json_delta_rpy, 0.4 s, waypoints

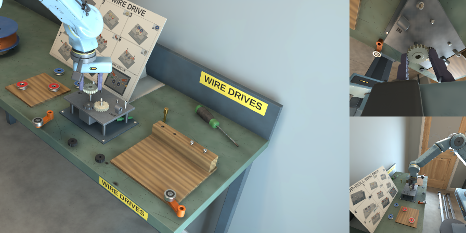R 610 102 106, 0 0 -100, 79 -61 0, 40. Base. Camera -2 -619 707, 68 44 -59, 62 -77 14

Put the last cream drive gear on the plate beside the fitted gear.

{"arm": {"position": {"x": 2.2, "y": 1.4, "z": -6.3}, "rotation": {"roll": -0.4, "pitch": -0.3, "yaw": 0.0}, "grip": 0.41}}
